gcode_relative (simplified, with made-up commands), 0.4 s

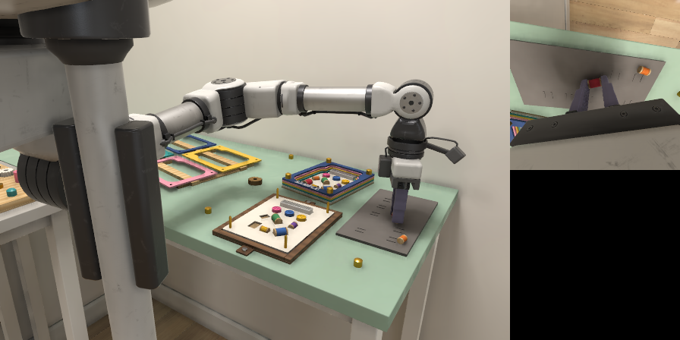R 546 -480 24, -1 -1 -100, -100 -1 1, 23. Base. Camera -205 -377 371, 91 23 -35, 25 -97 1

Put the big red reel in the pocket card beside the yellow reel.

G91 G1 X-0.3 Y1.4 Z10.9 A0.0 B0.0 C0.0 S14.2
